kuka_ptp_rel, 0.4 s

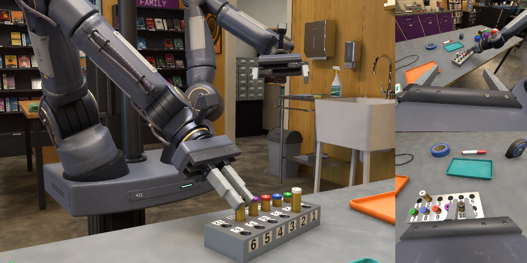R joints 2 38 21 117 45 -37 119, 568 -91 891, 79 12 -60, 14 -99 0, 15. L joints 39 -20 -1 131 59 68 59, 341 230 1072, 65 -66 -37, -73 -69 -5, 110. Torso joints 447. Camera 1023 -489 1094, -81 56 -15, 57 82 -1

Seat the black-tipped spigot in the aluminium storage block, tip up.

R: PTP_REL {A1 0.39, A2 0.69, A3 0.15, A4 0.05, A5 -1.22, A6 -0.55, A7 0.78}
R: GRIP(25.0)
L: PTP_REL {A1 -0.02, A2 0.06, A3 0.06, A4 -0.04, A5 0.02, A6 -0.06, A7 0.03}
